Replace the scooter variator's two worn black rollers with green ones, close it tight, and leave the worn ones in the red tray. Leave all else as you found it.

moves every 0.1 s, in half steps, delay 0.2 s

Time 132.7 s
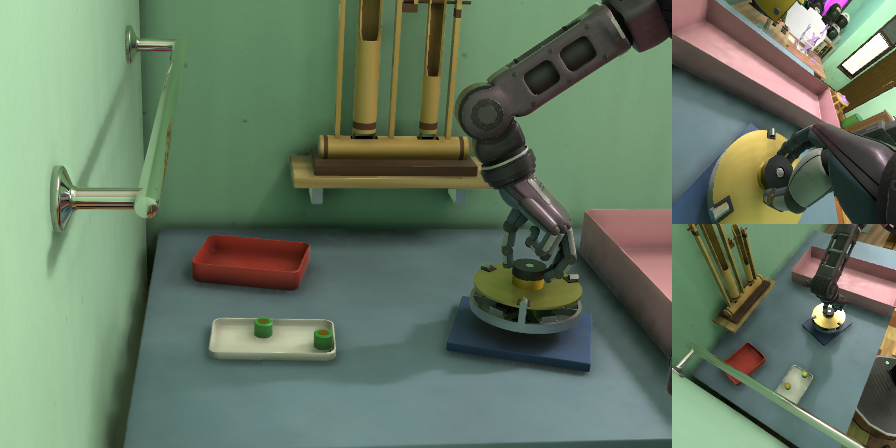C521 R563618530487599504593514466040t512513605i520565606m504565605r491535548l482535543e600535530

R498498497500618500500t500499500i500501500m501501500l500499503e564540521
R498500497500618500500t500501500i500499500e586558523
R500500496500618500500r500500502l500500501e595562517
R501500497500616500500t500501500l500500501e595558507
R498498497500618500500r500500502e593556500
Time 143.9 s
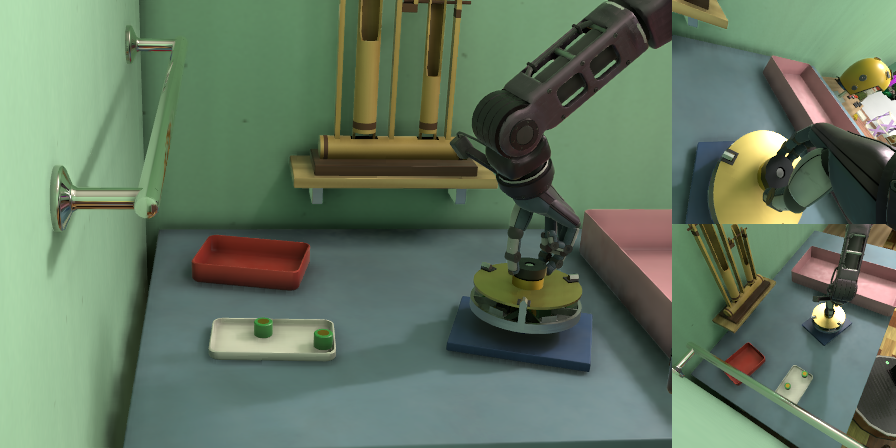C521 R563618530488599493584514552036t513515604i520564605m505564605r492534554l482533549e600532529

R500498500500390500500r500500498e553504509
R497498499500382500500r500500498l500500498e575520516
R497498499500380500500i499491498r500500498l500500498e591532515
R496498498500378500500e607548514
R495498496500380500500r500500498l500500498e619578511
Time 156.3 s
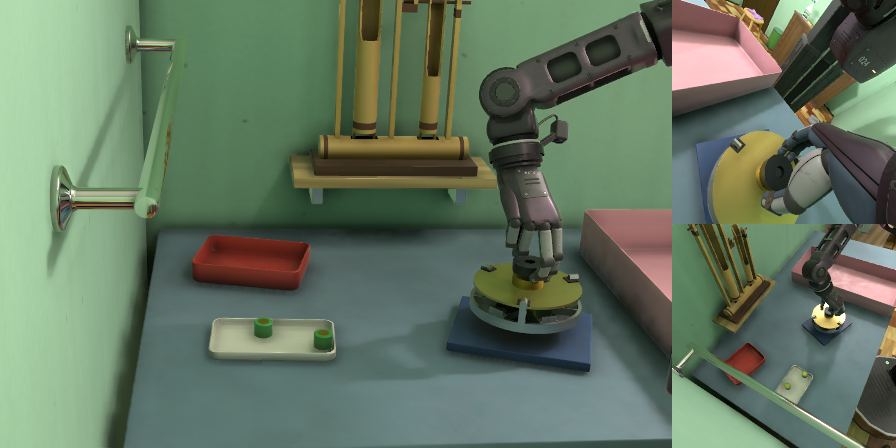C521 R562617530498599514512514402045t512510605i520568605m505568605r491534552l482533547e616544534

R499498498500618500500e594554491
R499498498500618500500
R499498498500618500500r500500502l501500501
R497498499500616500500
R497498499500616500500
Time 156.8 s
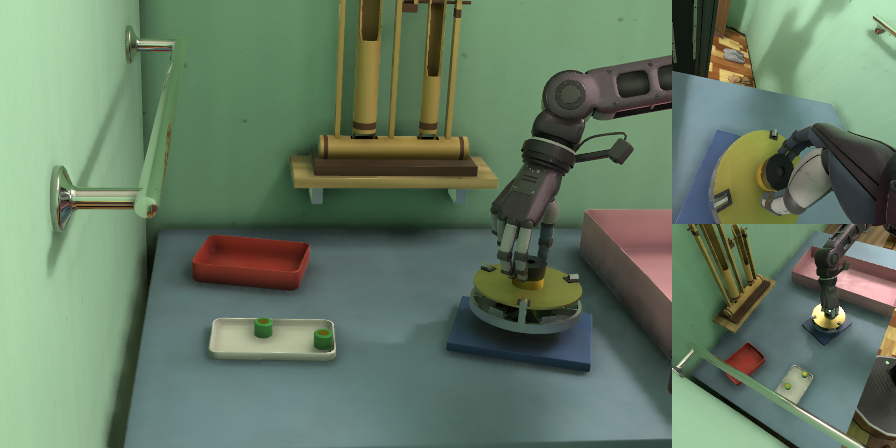C521 R563617530512599509421514441045t512510605i520568605m505568605r491534554l482533549e638555532

R499500498498614501500e535520487
R499498498501614502500
R500500500500614500500
R498498501500616500500
R498500501500618500500
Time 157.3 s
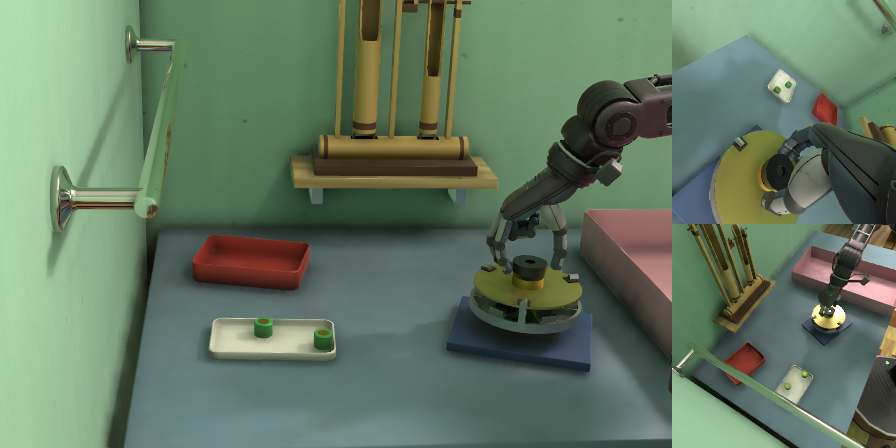C521 R563617530513599495408514536045t512510605i520568605m505568605r491534555l482533550e644558529

R498500501501616502500e436480520
R497500499500616500500e420458520
R499500498500614500500e398418511
R500498500502616499500e384392497
R504496502502620499500e382396483
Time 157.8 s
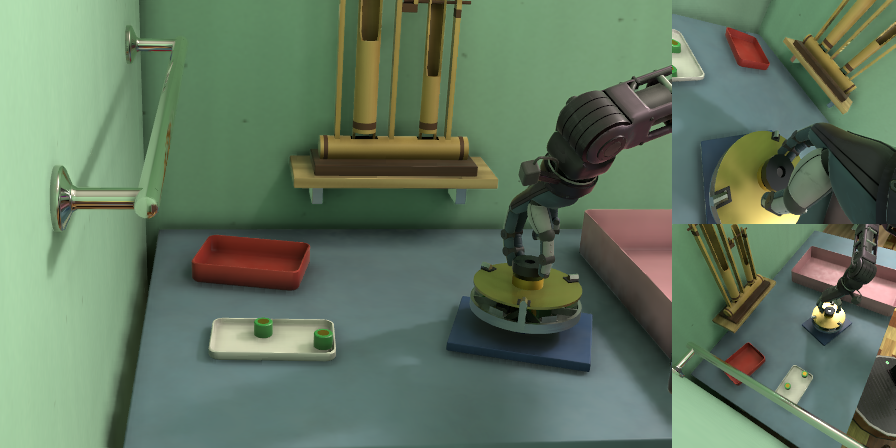C521 R562617530502599485481515597045t512510605i520568605m505568605r491534555l482533550e627549534

R506498501501622497500e395426477
R504498500499610498500e417450478
R501498497500592500500e437464479
R501498497500570500500
R501498497500550500500
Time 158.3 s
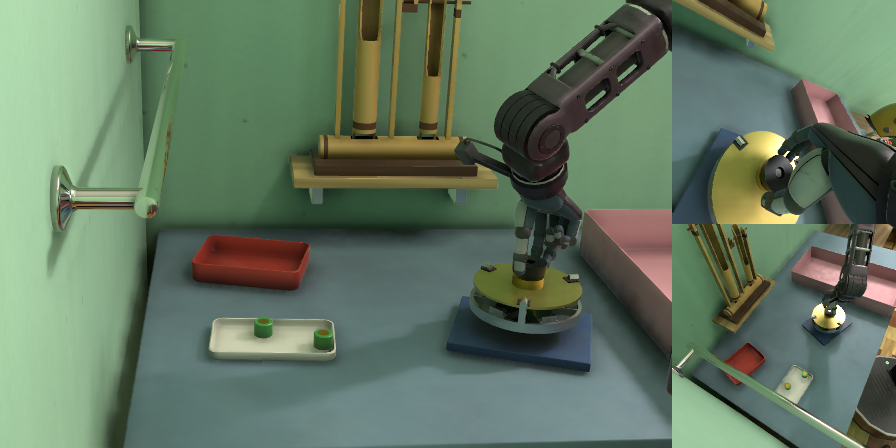C521 R563617530490599490570514570045t512510605i520568605m505568605r491534555l482533550e604531529

R501500497500528500500
hold
hold
hold
hold
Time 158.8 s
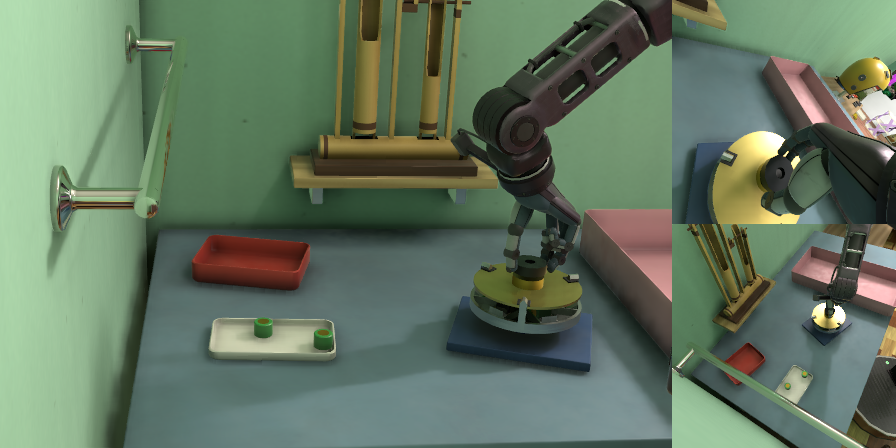C521 R563617530488599493584514552045t512510605i520568605m505568605r491534555l482533550e601531529

hold
R499500498
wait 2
Rt500502500i500497500m500498500
Rt500505500i500495500m500495500
Rt501507499i499497500m500497499r500500499
Rt500505500i500495500m500495500r500499500
Rt500501500i500499500m500499500
Rt500508499i500496499m500496499r500500499l500500499
Rt501515497i499493499m500493498r500500497l500500498
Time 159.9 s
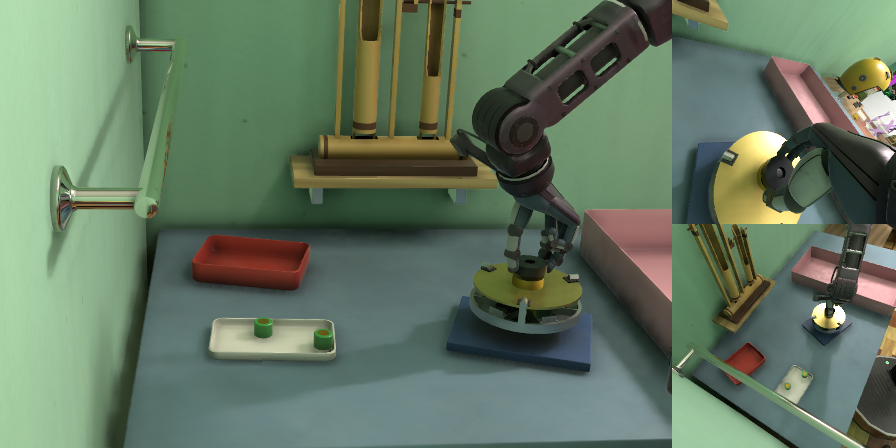C521 R563617530488599493584514552038t513514605i520564605m505564605r492533555l482533550e601531529

Rt501518496i499492499m500491498
Rr500500498l501500498
R499498498500468500500t501518496i499491498m500490497r500500498l501500498
R499498498500422500500r500500498
R499498498500390500500r500500498l500500498
R497498499500382500500e570516512
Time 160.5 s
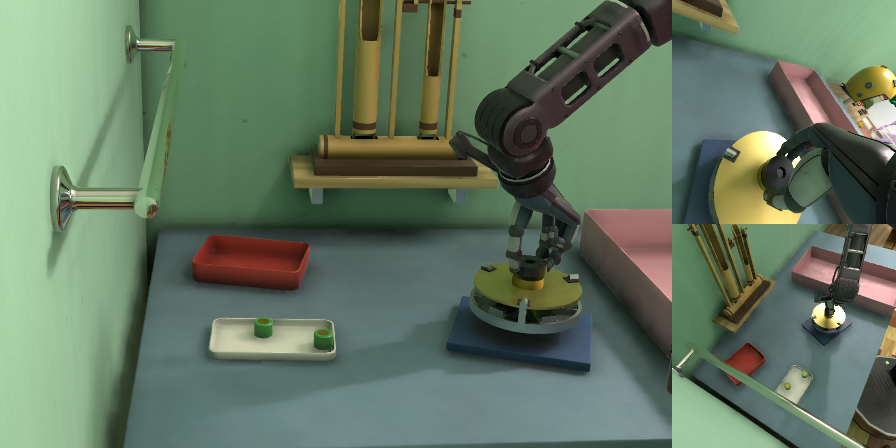C521 R562617530490599490569514571035t513515604i520563605m506564605r492533551l483533546e603531529

R497498499500382500500i499491499m499491498r500500498l500500498e588530515
R499498498500382500500e603544512
R498498497500382500500e615566509
R497498495500382500500e621588503
R498498497499382503500r500501499l500501499e609594492
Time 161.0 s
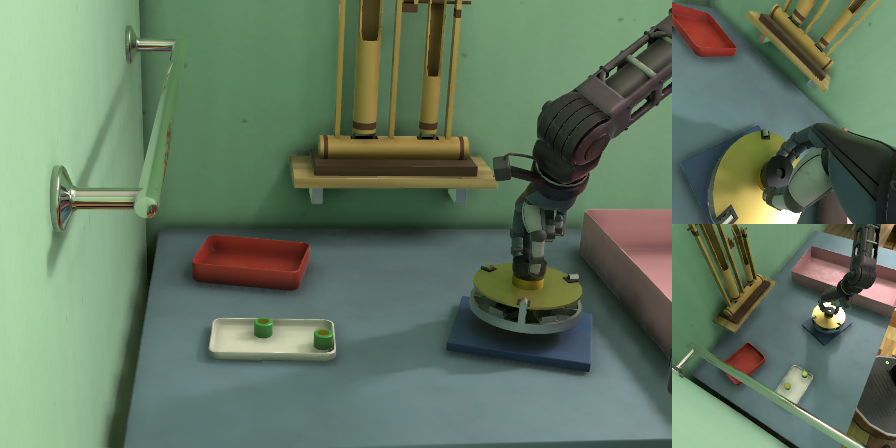C521 R562617530504599486473514595035t513515604i520563605m505563605r492533549l482533544e625539532

R498498497501382502500e593582485
R498498497500384500500e562564486
R501498497500386500500
R501498497500386500500t500518496r500501499l500501499
R499498498500386500500
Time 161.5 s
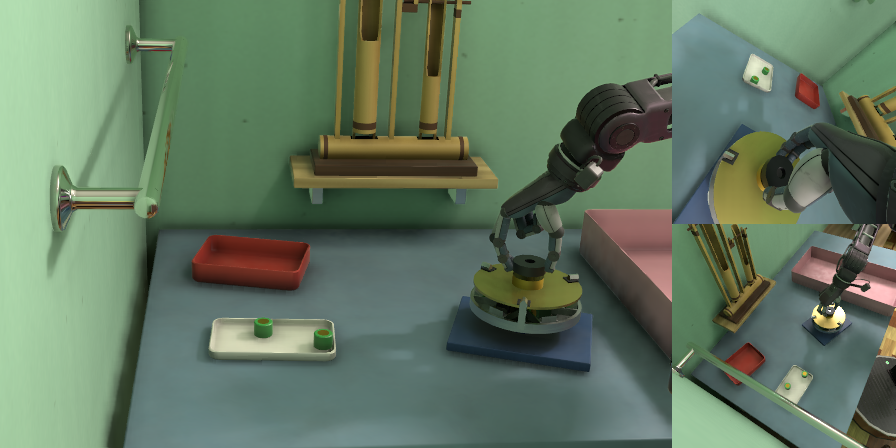C521 R562617530514599496404514526035t514515604i520563605m505564605r492534548l482534543e644557529

R498498497500386500500
R500498496500382500500
R501498497499382498500t498518496r499501500
R501498497499380498500
R501498497499380498500e424488518
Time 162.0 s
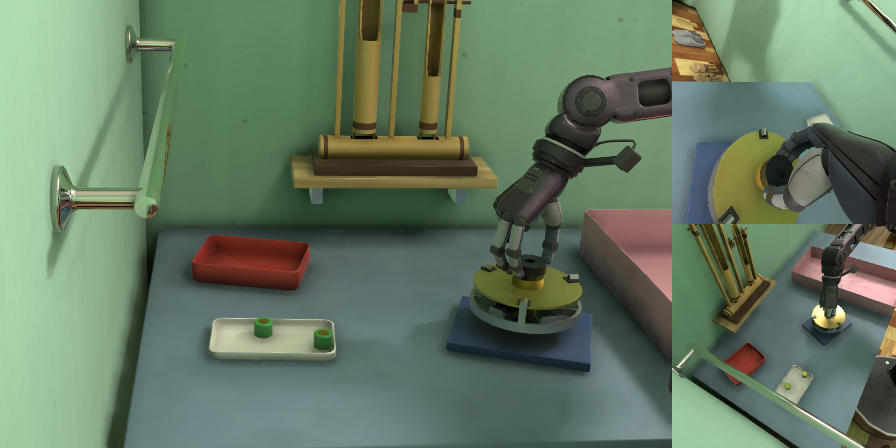C521 R563617530510599510428514433035t514516604i520563606m505564605r492535547l482535543e637557532

R500498496499380498500e420472513
R501498497501388497500e417460508
R501498497501404497500e425452501
R499498498501426497500e437448495
R499498498501446497500e454454492
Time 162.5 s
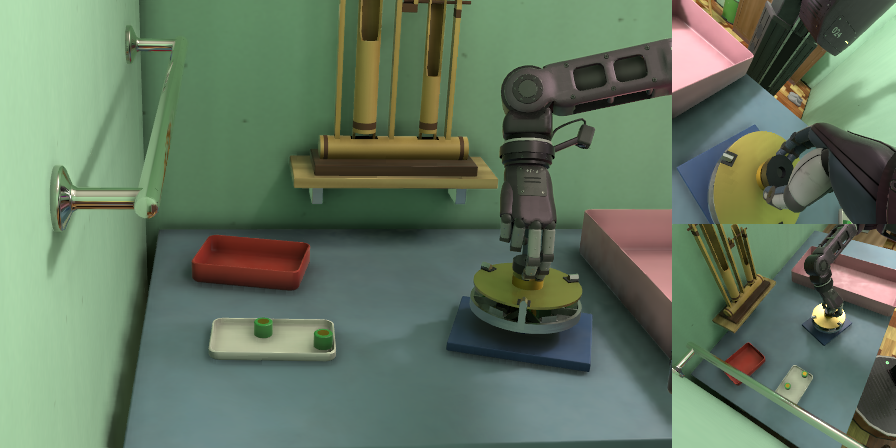C521 R563617530497599513516513402035t513516604i520563606m505564605r491536547l482535543e618550535

R501496497502466499500t498517496m501490497e467468493
R501494497502484499500
hold
hold
R498496497
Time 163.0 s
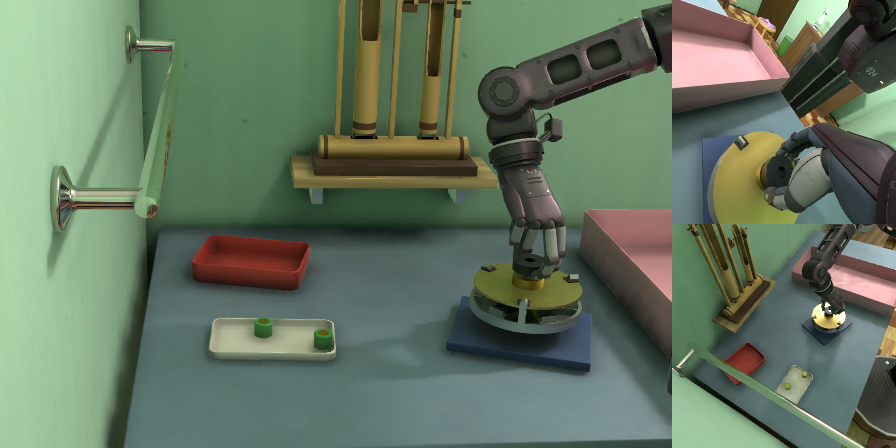C521 R563616530493599512541514410035t511516604i521563606m506564605r491536547l482535543e612543534

Rt501517496
hold
hold
R498484497e497482495
R493472500500506500500e493472493
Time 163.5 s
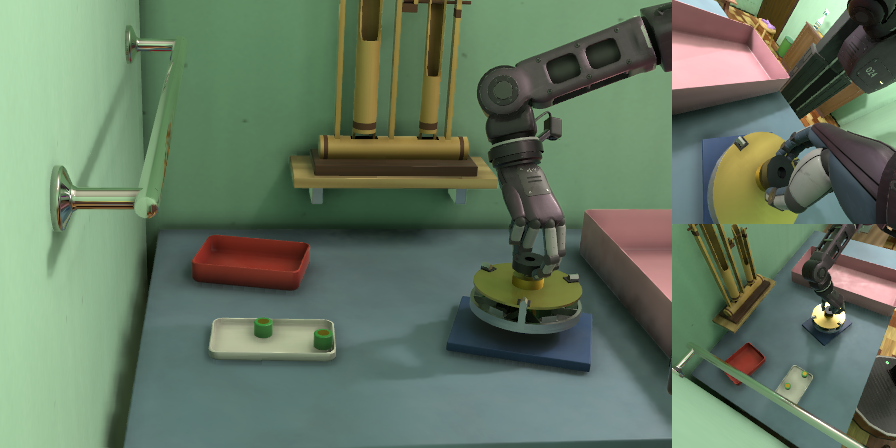C521 R563616530494599512541514410035t511516604i521563606m506564605r491536547l482535543e612543534

R467476507497526499500t502517497e475482495
R440492517496550498500
R419510526494564499500e451534505
R411522529494572499500e458554508
R409530528494576502500e460566509
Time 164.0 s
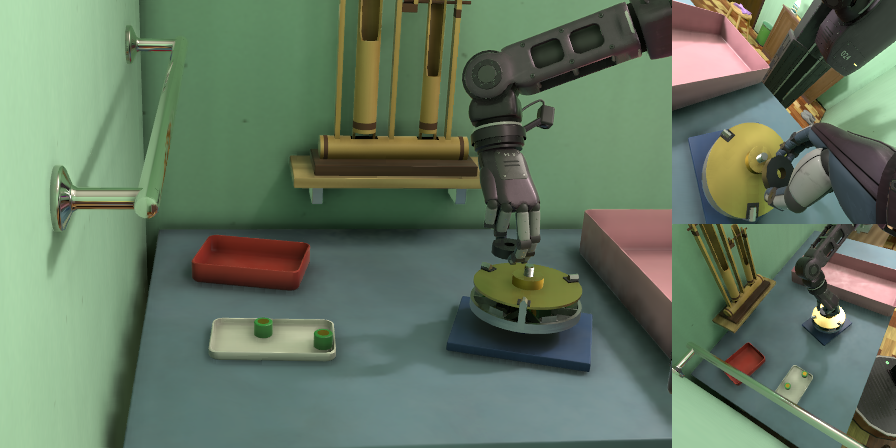C521 R550614534499599510507510401035t512515604i521562606m506564605r491536547l482535543e604542533

R413538528494574502500t503518496e460564504
R423564524497566502500e461572502
R435588521497554502500e466582498
R462588511499532503500e476574496
R488574503501514502500e486556497
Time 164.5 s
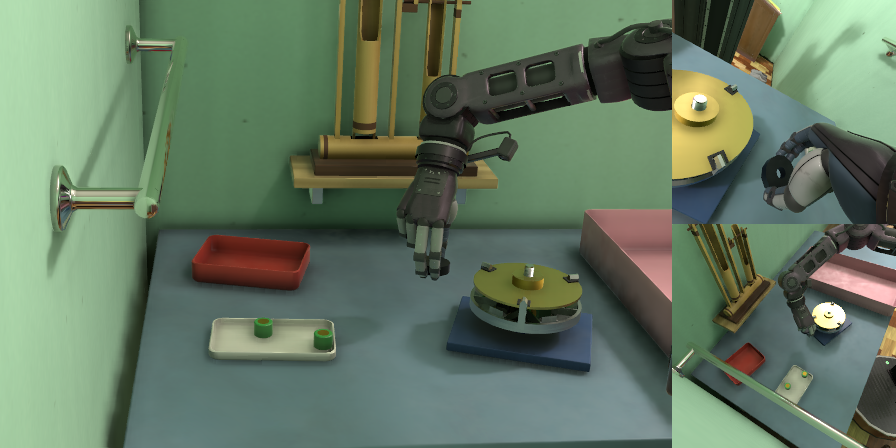C521 R531627540503600505456506410035t513515605i521562606m506564605r491536547l482535543e593560533

R499548498e495532496
R501530497e493518497
R501514497
hold
hold
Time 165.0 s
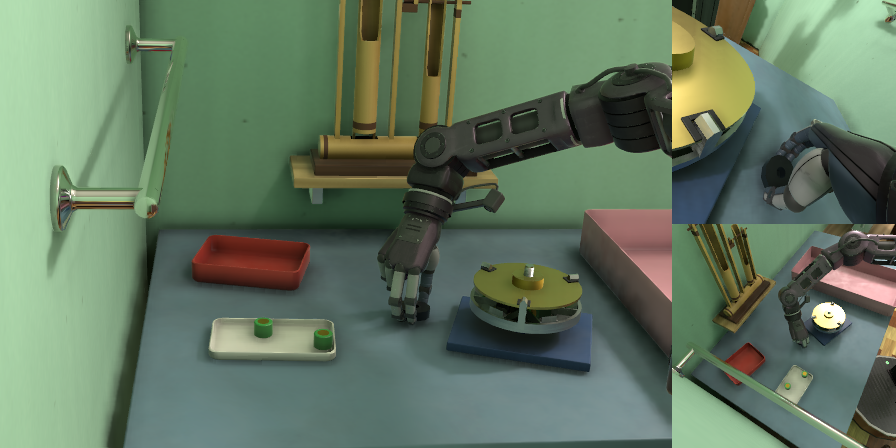C521 R529639541503600505451506413035t513515605i521562605m506564605r491536547l482535543e591568533

Rt501509499i499495499m499495499
R501500497t500499500i500499500m500499500
Rt500498500i500502500m500502500
Rt500497500i500504500m501505500
Rt500494500i500509500m500508500r500500501l500500501
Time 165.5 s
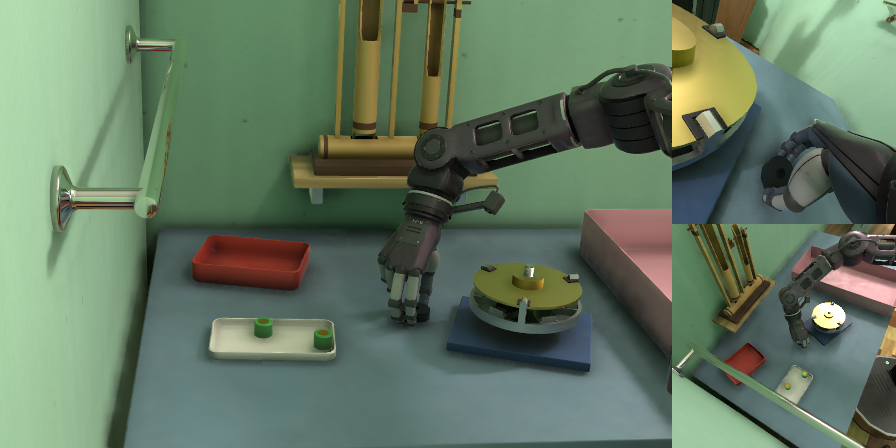C521 R530639541503600505451506413038t513512605i520563605m506564605r491536547l482535543e591568533

Ri500510500m500509500r501498503l501498504
Rt500497500i499509500m499507500r500499505l500499503
Ri499506500m499505500r500499503l501499505
R501492497r500500502
R499478498r500500502l501499503
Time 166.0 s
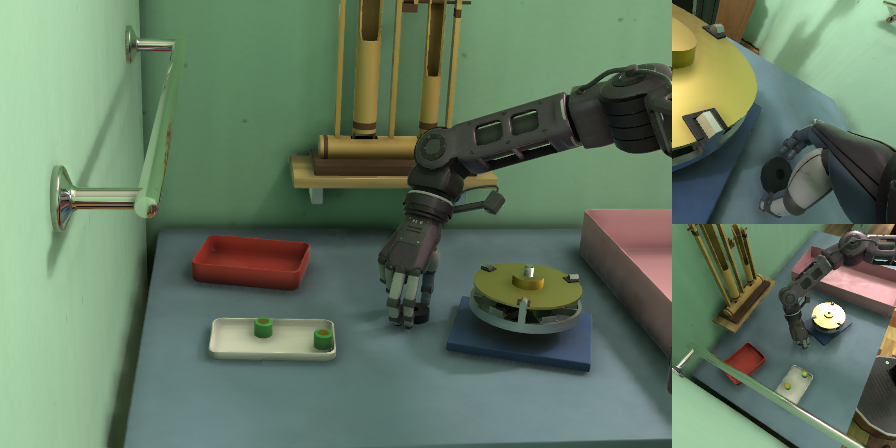C521 R530639541503600505451506413053t513507605i520573605m505574605r491534551l482534546e591568533

R501452497i500499500m500497501
R507422496500502500500i500497500m500496500r500500502l500500501
R527408490498510501500i500496500r500500502l500500501e555440512
R555412481497520502500
R584432472497532502500
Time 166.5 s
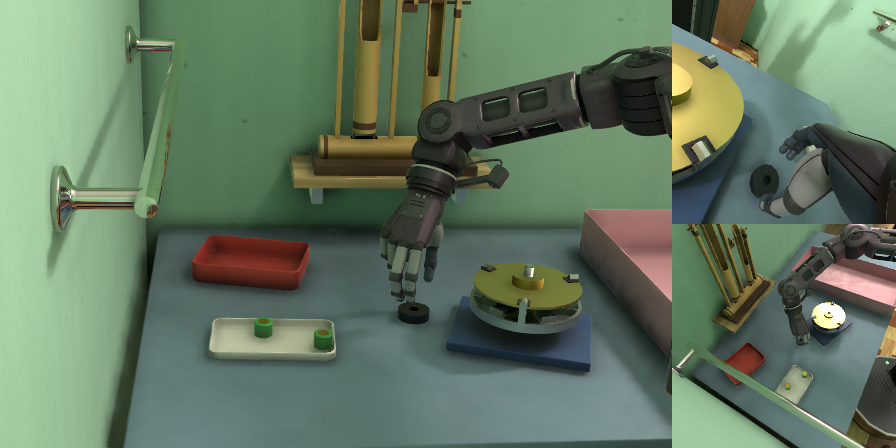C521 R531625540503600505448506415052t513508605i519572605m505572605r492534554l482533550e597560534

R604456466495540503500
R605476463495540503500
R594484465495536503500
R571488471497528502500
R551490479497518502500
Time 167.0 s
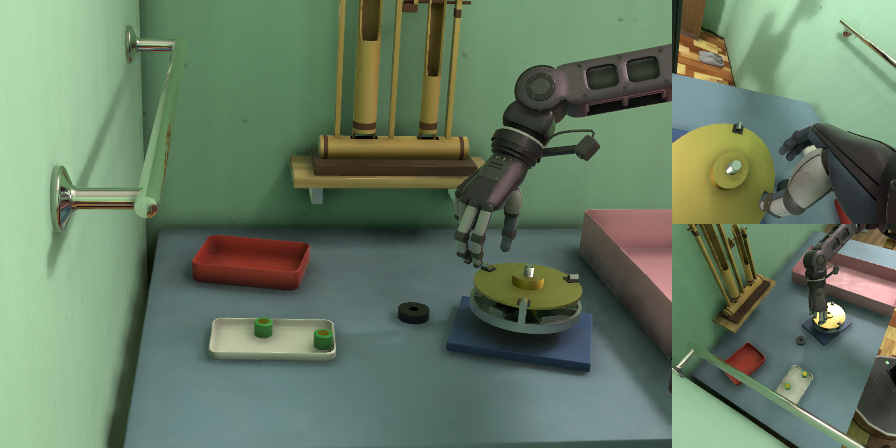C521 R555614533500600501424501435051t513508605i519571605m505571605r492534555l482533550e632554533

R528494489498510501500
hold
R501500497
R499500498499500498500
R499500498
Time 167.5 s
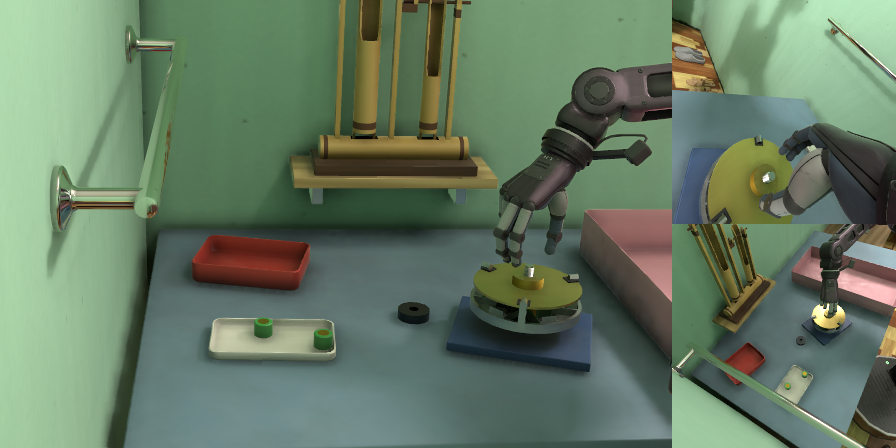C521 R563613530499600500418499442051t513508605i519571605m505571605r492534555l482533550e643557530

hold
hold
R499514498t500501500i500499500m500499500
R501530497502500499500t500507500i500496500m500496500r500500499l500500499
R501538497t500502500i500499500m500499500r500500501l501500500
R499532498t500509499i500495499m500495499r500500499l500500499
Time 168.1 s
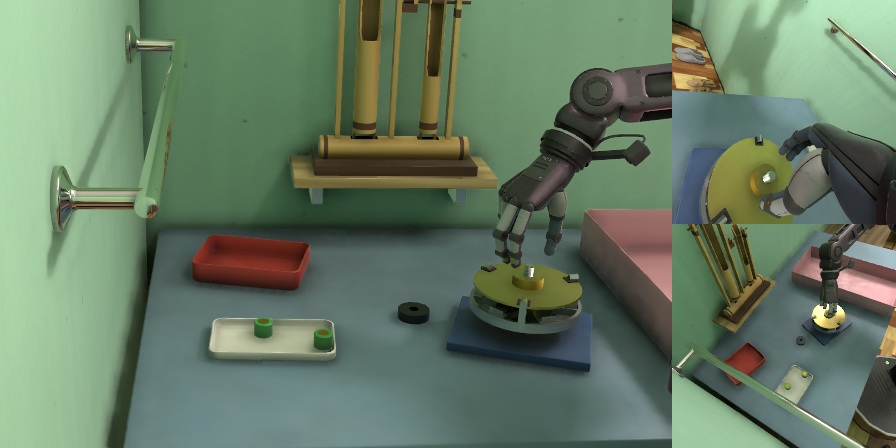C521 R562615530500600500418500442050t513508605i519570605m505571605r492534555l482533550e642557530

R499520498t500499500i501500500m500499500r500500501l500500501
hold
hold
hold
hold
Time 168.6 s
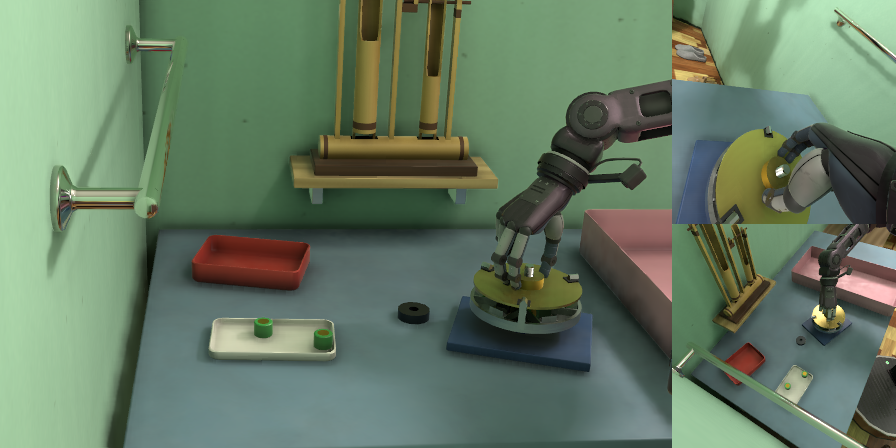C521 R563621530500600500418500442044t513511605i520568605m505568605r492534556l482533551e641558531

Rt500505500i500495500m501495500l500500499
hold
Rt500505500i500495500m500495500
Rt500505500i500495500m500495500
Ri500494500m500495500
Rt500499500i500494500m500501500
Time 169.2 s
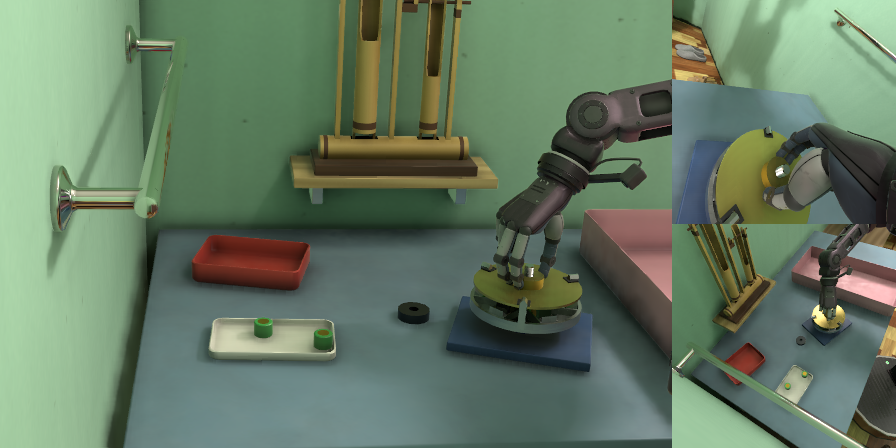C521 R563621530500600500418500442034t513516605i520562605m505562605r492534556l482533550e641558531

Rt500508498i499497499m500497499r500500499
Rt501517496i499494498m499493498r500500497l501500498
hold
hold
R501494497t501515497i499492499m500492498r500500498l501500498
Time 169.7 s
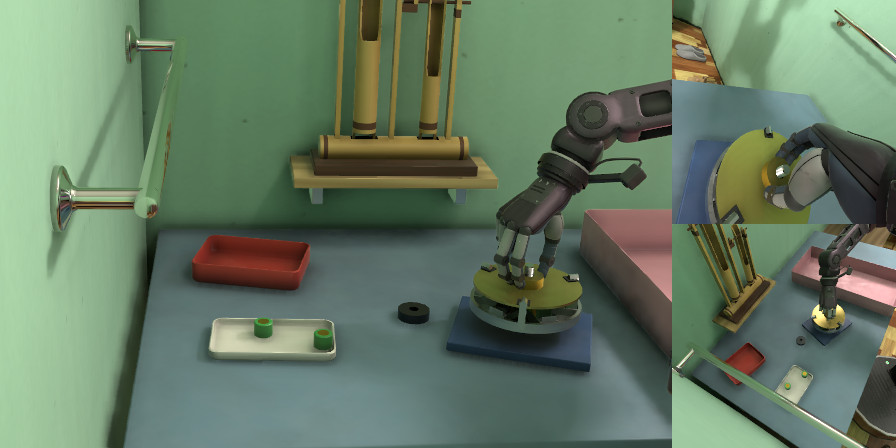C521 R563621530500600500418500442031t513517604i520560605m505562605r492534553l482533548e641558531

R501486497t501516497r500500498
R499478498i499491498r500500498l500500498
R499474498t501516496m500491497r500500498l500500498
R499470498t501517496r500500498
R499464498t502519495i498491498m500491497r500500498l500501498
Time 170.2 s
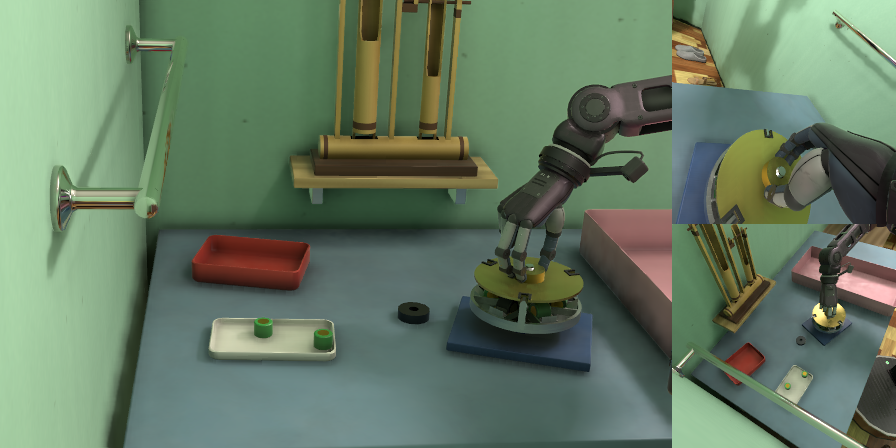C521 R563617530500600500418500442031t513517605i521560605m505561605r492534551l482533546e642558530

R504466517500508500500t502522494i498490498m500490497r500501498
R512470547500520500500
R520484582500534500500i499489497l500501499
R526500607500546500500r500501499
R529518615500550500500
